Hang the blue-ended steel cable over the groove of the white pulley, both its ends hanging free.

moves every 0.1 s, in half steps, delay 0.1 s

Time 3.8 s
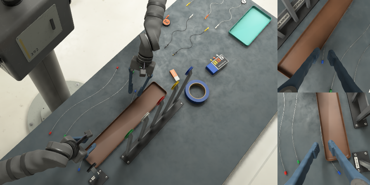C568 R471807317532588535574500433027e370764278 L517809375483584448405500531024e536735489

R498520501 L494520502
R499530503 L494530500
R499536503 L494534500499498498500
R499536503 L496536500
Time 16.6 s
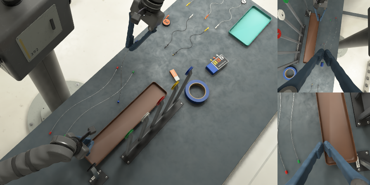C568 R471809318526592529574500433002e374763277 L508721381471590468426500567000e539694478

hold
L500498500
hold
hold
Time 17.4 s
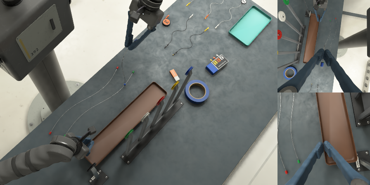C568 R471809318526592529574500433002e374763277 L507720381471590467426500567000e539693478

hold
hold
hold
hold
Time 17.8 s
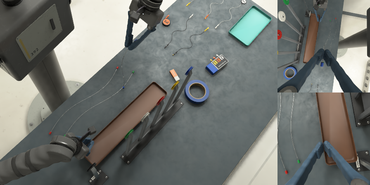C568 R471809318526592529574500433002e374763277 L507720381471590467426500567000e539693478

hold
hold
hold
hold
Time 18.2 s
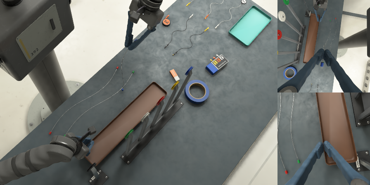C568 R471809318526592529574500433002e374763277 L507720381471590468426500567000e539694478

hold
hold
hold
hold
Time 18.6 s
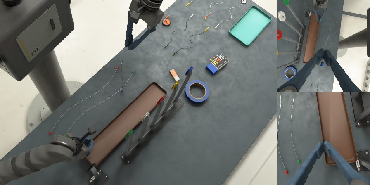C568 R471809318526592529574500433002e374763277 L507720381471590468426500567000e539694478

hold
hold
hold
hold
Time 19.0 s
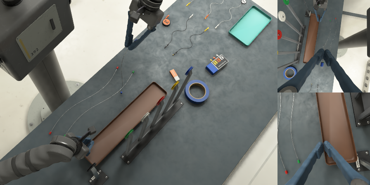C568 R471809318526592529574500433002e374763277 L507720381471590467426500567000e539694478

hold
hold
hold
hold
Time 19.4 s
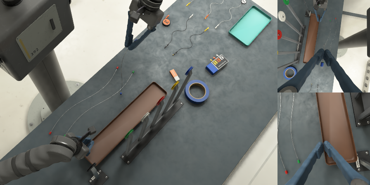C568 R471809318526592529574500433002e374763277 L507720381471590467426500567000e539694478

hold
hold
R500504500
R500510500502500499500
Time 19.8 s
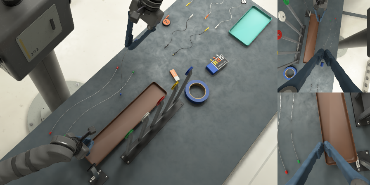C568 R471809318526592529574500433002e374763277 L507720381471590467426500567000e539694478

R497520499505500496500
R497530499507500495500
R496534500506500493500
R496536500506500493500
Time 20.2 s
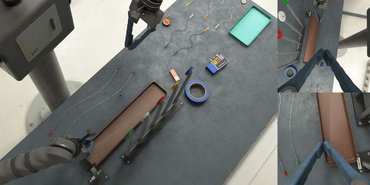C568 R471811318528591531574500433002e372765278 L507720381471590467426500567000e539694478

R496530500504502494500
R497522499
hold
R500506500500500500500
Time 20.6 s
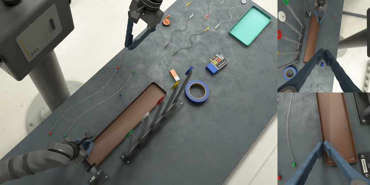C568 R470817318531589534574500432002e368767280 L507720381471590467426500567000e539694478

hold
hold
hold
R500500500500500500514 L500486500501500497500
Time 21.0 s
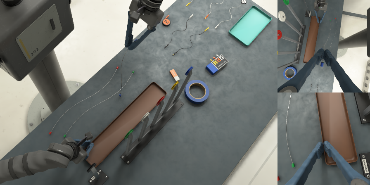C568 R470817318531589534574500432002e368767280 L507720381471590467426500567000e539694478

L501472497
L504454488500498496500
L507442474500498496500
L512434454500498496500
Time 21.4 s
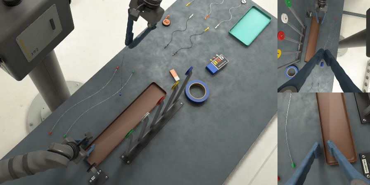C568 R470817318532589534574500432020e368767280 L508715380472590468426501567000e539691476

R498498501 L516434438
R494488496e496500500 L521440418500498496500
R490474491 L523450402500498496500
R481454484 L526464393500498494500
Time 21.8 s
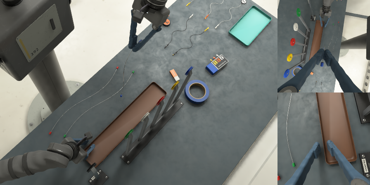C568 R470816318531589534574500432020e368767280 L510704369474591468425502566000e538683466

R474436478 L528478387
R461420479 L530496387500498494500
R449410481 L528512387
R442406484 L528528387500498494500
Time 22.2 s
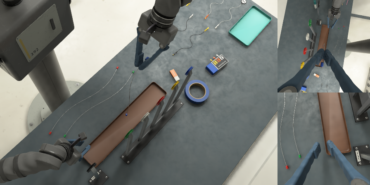C568 R465806315532589534574500432020e364762277 L515701351477592469425504566000e537677448

R443408486 L529540389
R453426491 L528546398498498494500
R465446494 L523552413498498494500
R480470497 L518550432498498494500
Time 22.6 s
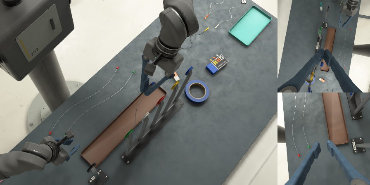C568 R456791312532589534573499432020e356751274 L520707333479593469425505566000e535677432

L514546449500498494500
L509532468
R500498500
hold
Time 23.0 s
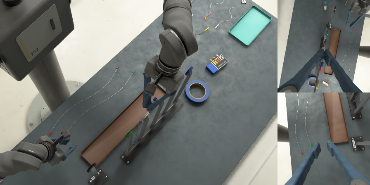C568 R454789312532589534574500432020e353748274 L522714325482593469424507565000e533680424

hold
hold
hold
hold
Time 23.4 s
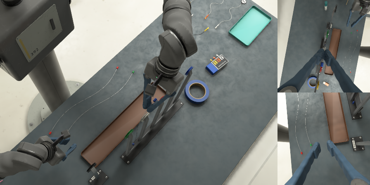C568 R454788312532589534574500432020e353748274 L522714325482593469424507565000e534680424

L504498505498500501500
L507498512
L512498519
L515500522
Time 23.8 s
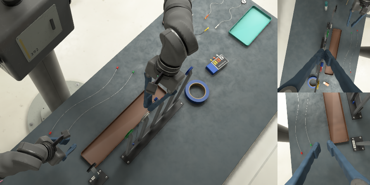C568 R454788312532589534574500432020e353748274 L523714326482593468424508565000e534681425

L518500523
L523500525
L524500527498500501500
L526502528
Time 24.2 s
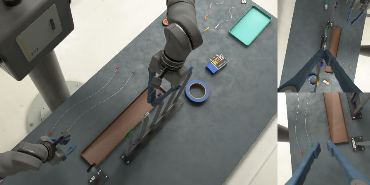C568 R454788312532588534574500432020e353748274 L526714330482593468424508565000e535681429

L530504533497500503500
L534506536495500504500
L533506534495500504500
L526504528495500504500
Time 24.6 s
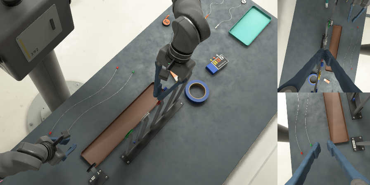C568 R454788312532588534574500432020e353748274 L531714335481592466424508565000e538683435

L516502517
L507502508499500503500
hold
hold
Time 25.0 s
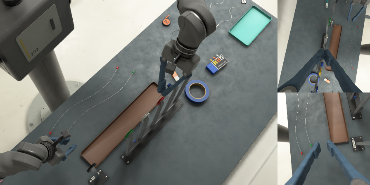C568 R454788312532589534574500432020e353748274 L533715338479591464424508564000e539685439

hold
L505502507498498501500
L512506514494498502500
L525512531487496505500
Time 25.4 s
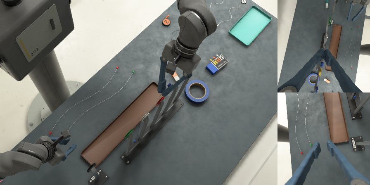C568 R454789312532589534574500432020e353748274 L534715338479591463424508564000e539685440

L535520544480494508500
L536528557473486507500
L528534564468476506500
L517536564469468504500
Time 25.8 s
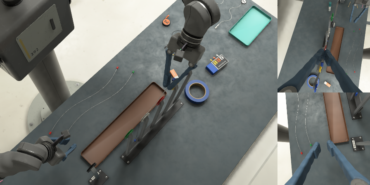C568 R454788312532588534574500432020e353748274 L539719346478585452420513559000e542692451

L507536562470464501500
L502544553470464501500
L500558548468466502500e473564625
L500578537467472504500e468568618
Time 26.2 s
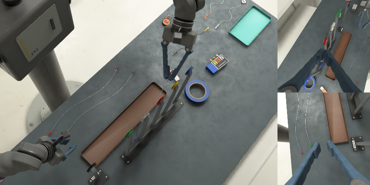C568 R454788312532588534574500432020e353748274 L541725355490575434410521538000e542705474

L500596526466478507500e463570607
L499608513464482508500
L494612502463484510500
L489612489461486511500
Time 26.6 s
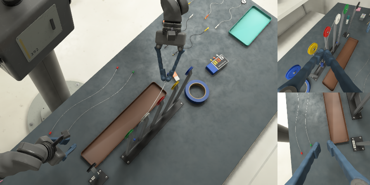C568 R454788312532588534574500432020e353748274 L541744359498558419405524519000e535719495

L485608478462486513500
L480602465463488515500
L474594457463488515500
L472578451465492516500
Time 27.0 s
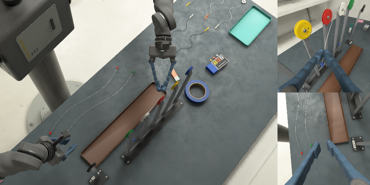C568 R454788312532588534574500432020e353748274 L539759355500542409402519509000e533727498

L471564449469494515500
L475550448473494513500
L476542445475494512500
L478536444475494512500
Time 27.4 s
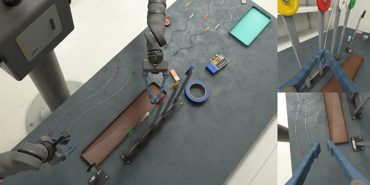C568 R454788312532589534574500432020e353748274 L534770346501525403401512502000e531743494

L480532445476494510500
L484526455480494508500
L489520468485494506500
L493512481
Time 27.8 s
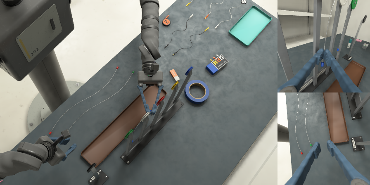C568 R454788312532589534574500432020e353748274 L531775338502513401400507499000e526762487

hold
hold
hold
hold
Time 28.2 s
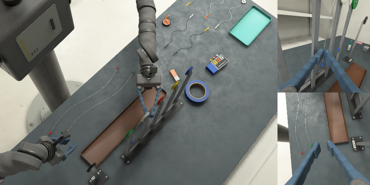C568 R454788312532589534574500432020e353748274 L530776336504511401400505497000e522768485

hold
hold
hold
hold
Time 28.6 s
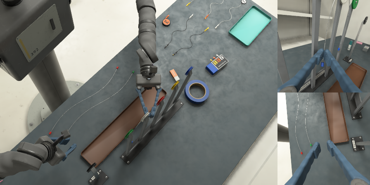C568 R454788312532589534574500432020e353748274 L530776336504511401400505497000e522768485

hold
L500496500e496506500
L500494500e496508500
Le496506500
